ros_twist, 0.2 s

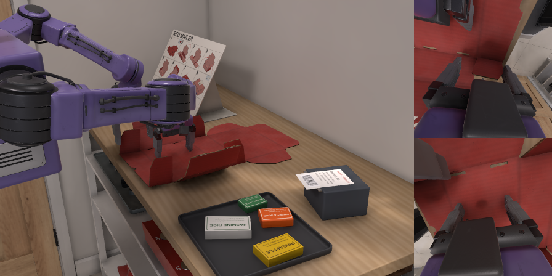R 528 127 18, 2 26 -97, 100 -8 0, 94. L 441 212 55, 0 0 -100, -100 7 0, 94. Base. Camera -73 -1025 596, 49 78 -39, 84 -54 -3

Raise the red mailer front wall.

right_twist: {linear: {x: 0.000, y: 0.000, z: 0.000}, angular: {x: 0.00, y: 0.00, z: 0.00}}
right_gripper: {position: 0.094}
left_twist: {linear: {x: 0.043, y: -0.012, z: 0.047}, angular: {x: 0.00, y: 0.00, z: 0.00}}
left_gripper: {position: 0.094}
cmd_vel: {linear: {x: 0.000, y: 0.000}, angular: {z: 0.00}}
